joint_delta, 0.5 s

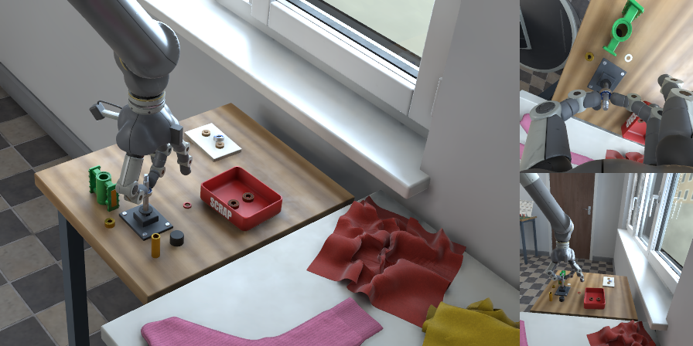R joints 8 26 -8 118 -6 43 -32, 513 -116 77, 0 0 -100, 100 3 0, 13, tips 0 -20 158, 30 96 176, 0 16 161, -30 94 176. Torso joints 669. Base. Camera -487 -713 1007, 74 29 -60, 42 -91 8

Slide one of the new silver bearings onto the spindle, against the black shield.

R507543508506526441507487t500505497i500500500m500492496r500500500 B500500500
